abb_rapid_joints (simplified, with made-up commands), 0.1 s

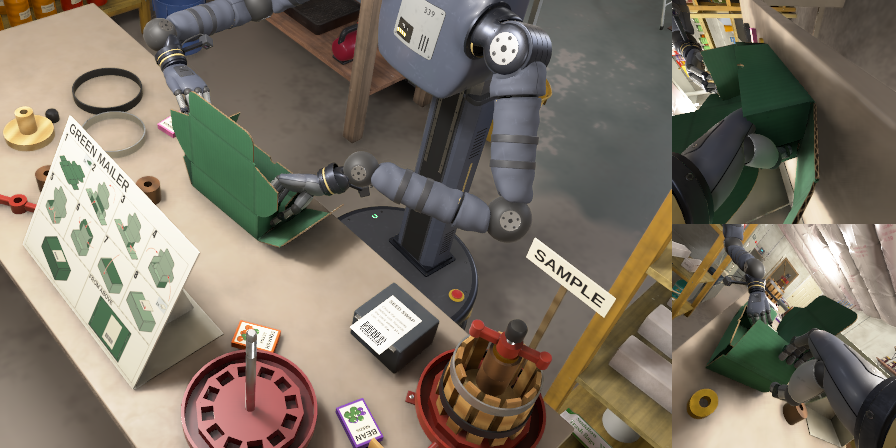R joints 38 42 -31 81 113 -74 -81, 549 -185 116, 15 48 -87, -2 88 48, 39, tips 15 20 124, 21 73 125, 4 74 125, -12 75 122, -27 76 109. L joints 24 36 -54 114 13 -43 -35, 524 69 27, 78 11 -62, -12 99 3, 0, tips 14 -42 123, 17 -54 125, 4 -53 125, -12 -52 122, -27 -53 108. Torso joints 689. Base. Camera 1146 917 1140, -47 -50 -73, -79 61 10
T_ROB_R: MoveAbsJ [37.8,42.2,-31.0,80.7,113.1,-73.5,-81.1], v10, fine, tool0;
T_ROB_R: g_MoveTo 38.6;
T_ROB_R: Set_thumb [14.7,19.9,124.2];
T_ROB_R: Set_index [20.8,73.1,125.4];
T_ROB_R: Set_middle [3.8,74.0,125.0];
T_ROB_R: Set_ring [-12.2,74.6,121.7];
T_ROB_R: Set_little [-27.1,76.1,109.4];
T_ROB_L: MoveAbsJ [23.5,35.7,-53.6,113.7,13.4,-42.8,-34.8], v10, fine, tool0;
T_ROB_L: g_MoveTo 0.0;
T_ROB_L: Set_thumb [13.7,-42.1,123.5];
T_ROB_L: Set_index [16.8,-54.2,125.4];
T_ROB_L: Set_middle [4.2,-53.5,124.8];
T_ROB_L: Set_ring [-12.4,-52.1,121.8];
T_ROB_L: Set_little [-27.4,-53.3,108.3];
Set_torso [689.0];
Set_base [0.0,0.0,0.0];

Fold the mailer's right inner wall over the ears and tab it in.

T_ROB_R: MoveAbsJ [39.0,37.6,-30.6,75.6,115.9,-77.7,-88.3], v300, fine, tool0;
T_ROB_R: g_MoveTo 39.9;
T_ROB_R: Set_thumb [14.9,19.0,124.3];
T_ROB_R: Set_index [20.8,75.6,125.5];
T_ROB_R: Set_middle [3.9,74.6,125.3];
T_ROB_R: Set_ring [-12.2,75.4,121.4];
T_ROB_R: Set_little [-27.1,77.2,109.4];
T_ROB_L: MoveAbsJ [21.8,35.4,-53.4,112.3,10.1,-40.6,-34.8], v100, fine, tool0;
T_ROB_L: Set_thumb [18.9,-70.4,108.9];
T_ROB_L: Set_index [20.0,-36.4,117.6];
T_ROB_L: Set_middle [4.9,-46.2,121.1];
T_ROB_L: Set_ring [-11.8,-48.4,120.4];
T_ROB_L: Set_little [-26.7,-53.0,108.2];
Set_base [0.1,0.0,0.0];
